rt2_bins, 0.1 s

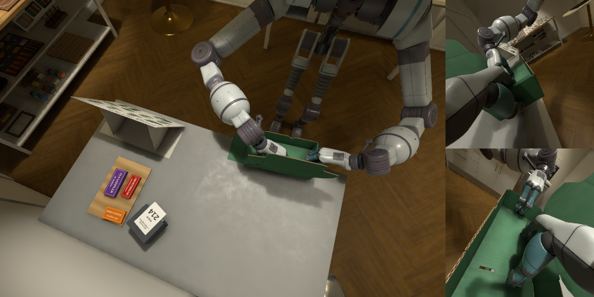R 675 -73 872, 2 2 -100, 7 100 3, 110, tips 21 -7 154, 29 124 155, 6 123 155. L 621 113 880, 3 -27 -96, -10 96 -27, 8, tips 23 -54 151, 30 -82 154, 6 -83 153. Base. Camera 1076 -120 1893, -34 -18 -93, -36 93 -5

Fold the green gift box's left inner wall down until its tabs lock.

0 128 128 128 128 128 128 19 128 128 128 128 128 128 128 128 128 128 127 128 128 128 128 248 129 120 125 128 133 127 128 130 127 128 128 128
